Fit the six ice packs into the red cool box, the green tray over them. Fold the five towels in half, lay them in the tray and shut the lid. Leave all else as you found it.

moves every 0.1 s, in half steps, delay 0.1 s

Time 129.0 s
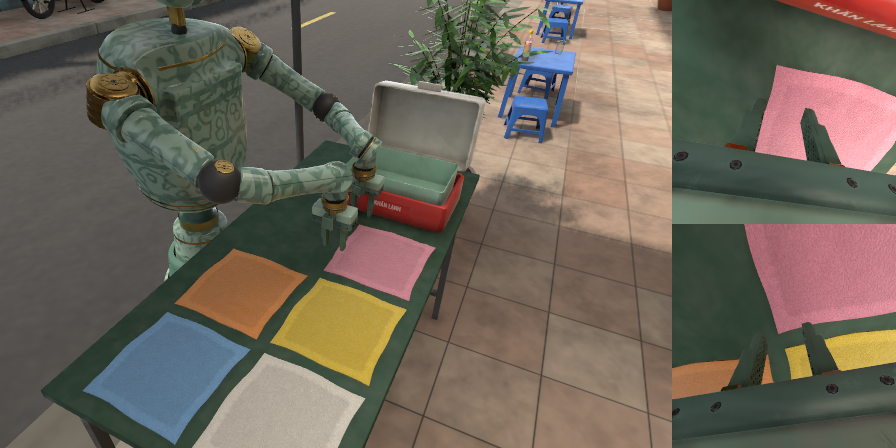C536 R502694495500600500590500457040e442622461 L523694538500600500590500457040e496637606

R506532497 L507534496
R507542496 L509542495
R509540497 L509540495
R506540497 L509538497
R504534499 L506534497
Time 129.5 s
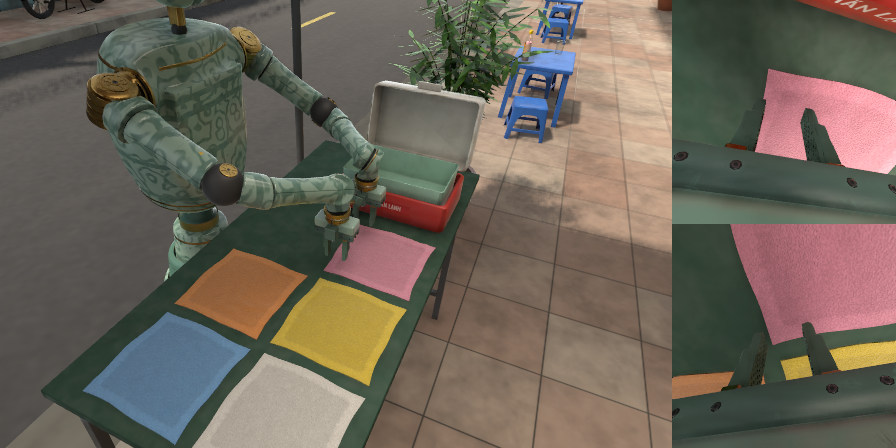C536 R504703495499600500590501457040e442626465 L526704537500600500590500457040e494640602

R503530500 L503530500
R501524501 L500526500
R500520500 L499520499
R499514499 L500514500
R500508500 L500506500
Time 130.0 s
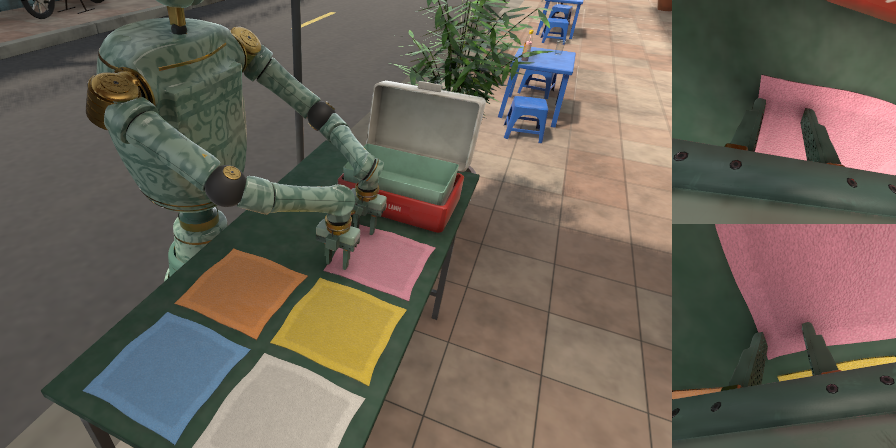C536 R505711494499600500590501457040e442630470 L526711537500600500590500457040e492642600

hold
R499498501
hold
hold
R500502500 L500504500
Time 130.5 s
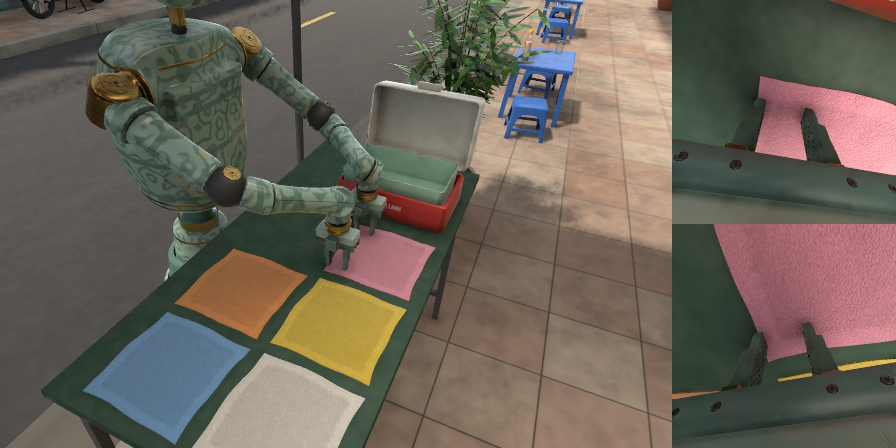C536 R504711494500600500590500457040e442630470 L526711537500600500590500457040e492642599

R500506500 L499506501
L499504501500500500497
L500504500500500500490
L500504500
L500504500500500500509
